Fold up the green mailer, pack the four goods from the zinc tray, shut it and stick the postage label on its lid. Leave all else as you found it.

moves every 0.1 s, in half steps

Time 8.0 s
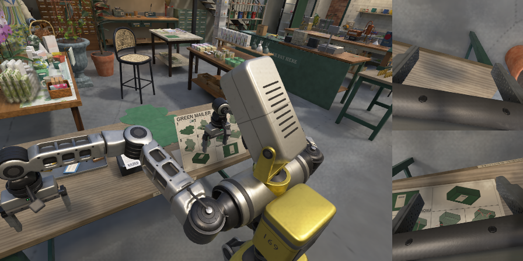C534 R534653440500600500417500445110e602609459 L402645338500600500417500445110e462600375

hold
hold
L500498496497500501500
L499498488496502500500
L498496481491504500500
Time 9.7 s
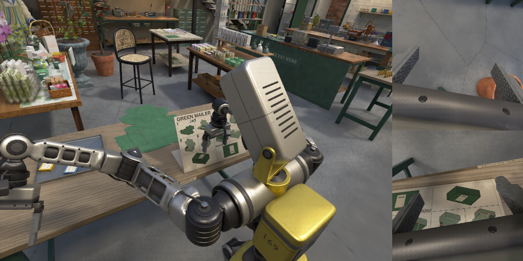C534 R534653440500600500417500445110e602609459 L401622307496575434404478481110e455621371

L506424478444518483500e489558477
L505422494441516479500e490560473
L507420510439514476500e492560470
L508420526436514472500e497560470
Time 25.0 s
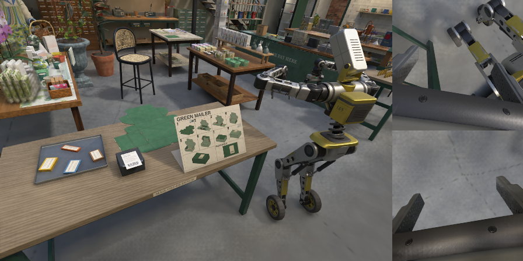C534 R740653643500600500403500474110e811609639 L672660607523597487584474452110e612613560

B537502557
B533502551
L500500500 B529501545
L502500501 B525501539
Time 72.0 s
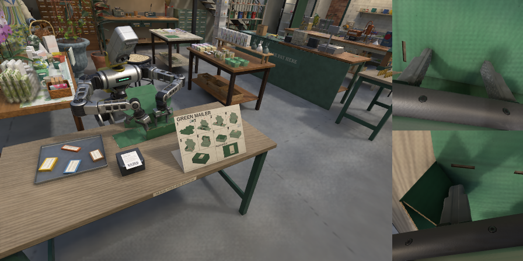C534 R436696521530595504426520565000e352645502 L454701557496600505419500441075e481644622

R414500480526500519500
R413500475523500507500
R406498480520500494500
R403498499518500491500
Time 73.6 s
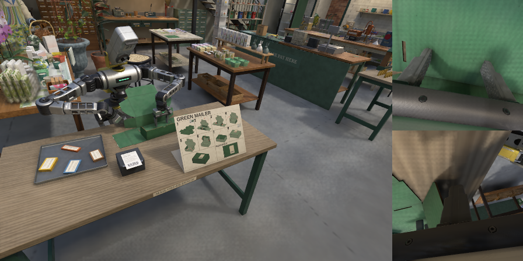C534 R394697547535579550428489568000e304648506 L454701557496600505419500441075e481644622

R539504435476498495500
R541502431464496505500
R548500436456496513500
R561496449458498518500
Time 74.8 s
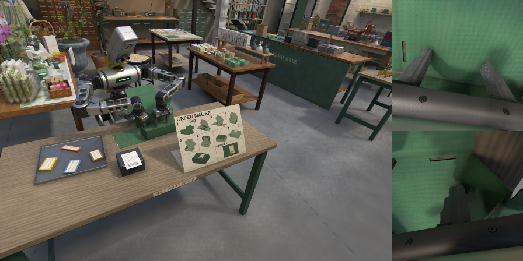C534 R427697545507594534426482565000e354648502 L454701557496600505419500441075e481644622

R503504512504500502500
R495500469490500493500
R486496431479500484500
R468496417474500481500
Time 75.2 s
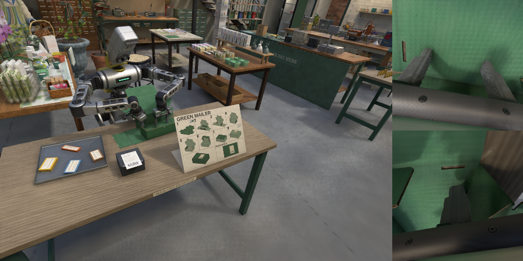C534 R424696537515596525425494566000e350647501 L454701557496600505419500441075e481644622

R453498421475498482500
R447496424478474490500
R452494423481442498500
R453496421482420505500
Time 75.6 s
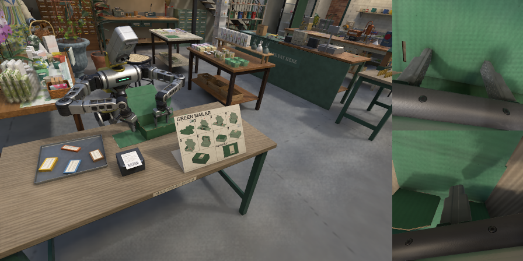C534 R413694521516598515410508542000e335644499 L454701557496600505419500441075e481644622

R450502419481412507500
R441510417481408509500
R434520419481408509500
R430524419481408507500e452494504
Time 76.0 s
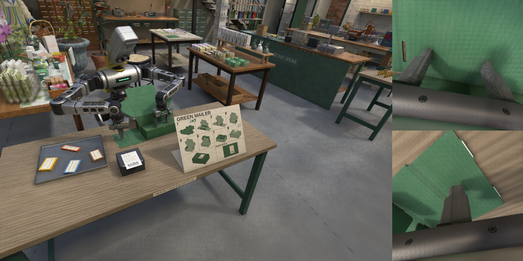C534 R399697504503600506403504475000e327643499 L454701557496600505419500441075e481644622

R431524421481410507500e446494506
R455516446487438505500e467496504
R484508477
hold
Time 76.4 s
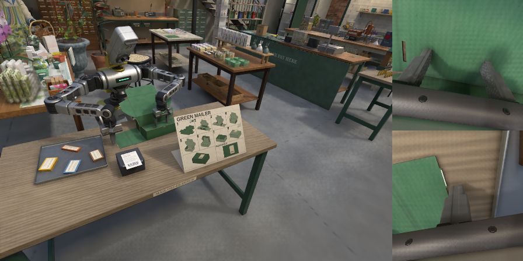C534 R391699495499600499418499443000e320642500 L454701557496600505419500441075e481644622

R501502498
R503504499
R503514499
R504528502
R509524504499500502500
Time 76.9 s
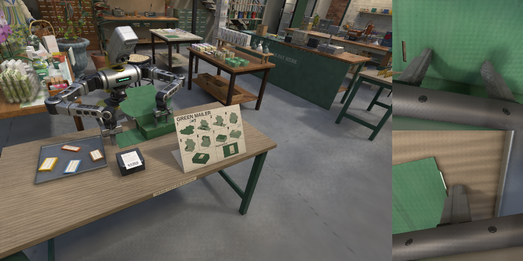C534 R391702495499600499418498443000e320643500 L454701557496600505419500441075e481644622

R515510509
R517502510
R514494509
R513482506
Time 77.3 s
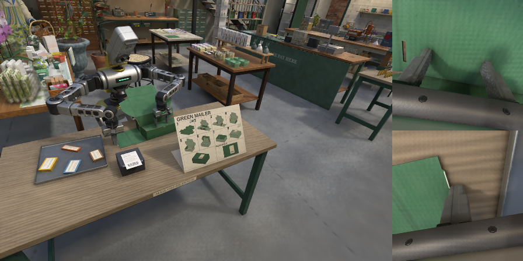C534 R392701496497600498418497443000e322643500 L454701557496600505419500441075e481644622

R514474509
R517468510
R521464512
R527464517
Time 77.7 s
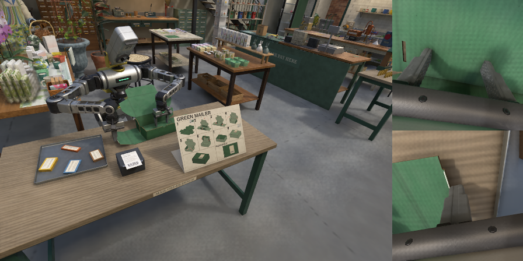C534 R394694497497600497417496444000e323641500 L454701557496600505419500441075e481644622

R532466522
R539470525504496495500
R544476529505496494500
R548486534510498489500
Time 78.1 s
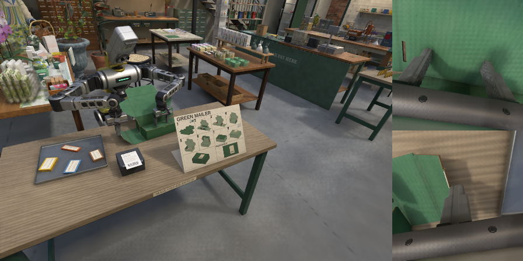C534 R400686501500600498418499443000e328638499 L454701557497600505419500441075e481644622

R552494535515498483500
R536500521513498486500
R516500508
hold
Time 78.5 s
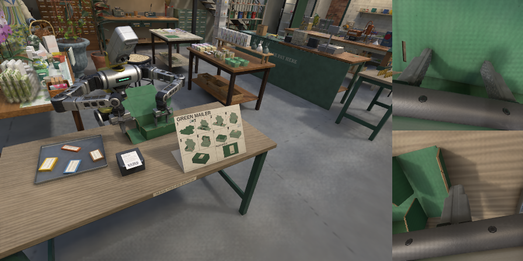C534 R405685505507600505418508443000e331639499 L454701557496600505419500441075e481644622

L502528501
R503504499500500500540
R504518500504500495540
R506536501510500489530
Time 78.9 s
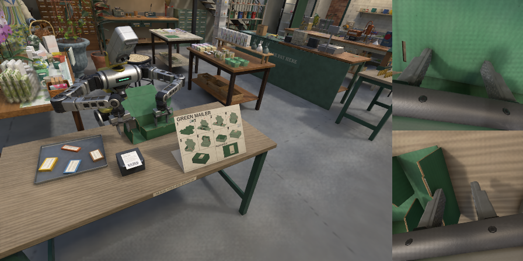C534 R406687505510599507419512443048e330640499 L454701557496600505419500441075e481644622

R501548498
R494554493499500502500
R491556491492500512500e509508500
R490552489487500518500e521500499
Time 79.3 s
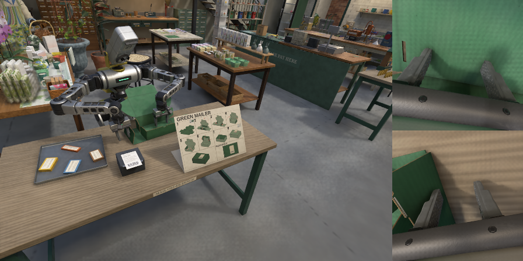C534 R404697504507600505418508443048e328643499 L454701557496600505419500441075e481644622

R494540493488500516500e527504499
R504530500493500510500
R509512504504500497500
R509502504511500485500
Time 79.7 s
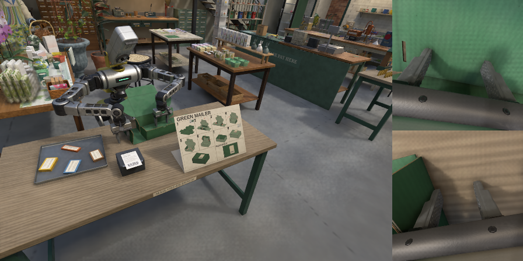C534 R403701504504600503418505443047e330644499 L454701557496600505419500441075e481644622

R513492506516500470500
R517484510519500458500
R524482515520502452500
R531480519519504449500
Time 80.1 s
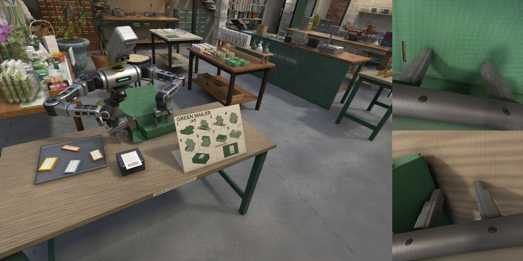C534 R405698505533593515423535447046e317646501 L454701557496600505419500441075e481644622

R541478526517504449500
R547480531517506450500
R490512493496498518500 L503502499500500500500
R476526485
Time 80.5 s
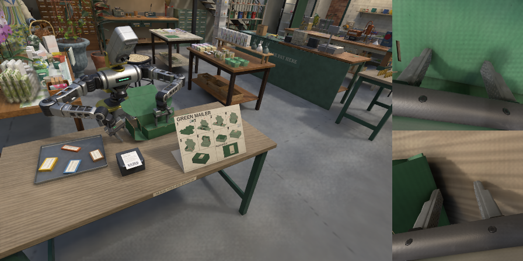C534 R406697505540590517425543449048e310648503 L455701557497600505419500441075e481644622

L503504499
hold
hold
hold
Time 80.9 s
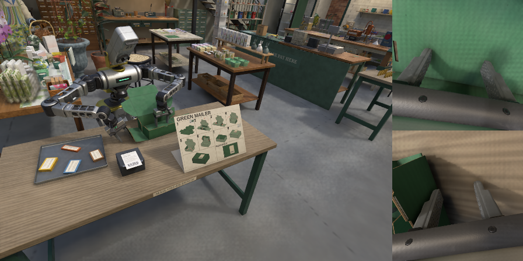C534 R406697505539591517425541449048e313647502 L455701557497600505419500441075e481644622

R499504497495498511500 L500508500
R497508496492496523500 L500512500
R498510495489496528500 L499516502
R498512495489496528500 L499518502
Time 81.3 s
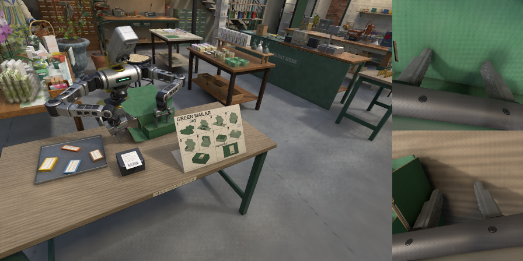C534 R406699504523597512421526445048e319647501 L455701557497600504419500441075e481644622

R499512497489496528500 L499522502
R499512497487498527500
R501516498485498526500 L499524502
R506516501485500522500
